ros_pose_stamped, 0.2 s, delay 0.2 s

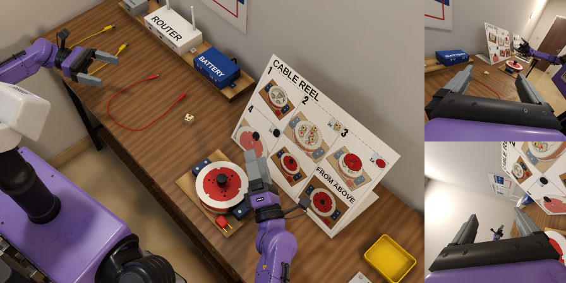R 455 -258 203, 65 72 25, 45 -10 -89, 79. L 469 281 172, 31 -95 -7, -94 -31 11, 94. Camera -13 -525 1089, 42 36 -83, 60 -80 -4
right_pose: {position: {x: 0.4549, y: -0.2585, z: 0.2025}, orientation: {x: -0.604, y: 0.100, z: -0.430, w: 0.663}}
right_gripper: {position: 0.0790}
left_pose: {position: {x: 0.4689, y: 0.2810, z: 0.1722}, orientation: {x: 0.614, y: -0.397, z: 0.529, w: 0.430}}
left_gripper: {position: 0.0940}

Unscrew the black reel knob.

right_pose: {position: {x: 0.4967, y: -0.2413, z: 0.1979}, orientation: {x: -0.603, y: 0.306, z: -0.326, w: 0.661}}
right_gripper: {position: 0.0713}
left_pose: {position: {x: 0.4687, y: 0.2811, z: 0.1722}, orientation: {x: 0.615, y: -0.396, z: 0.529, w: 0.430}}
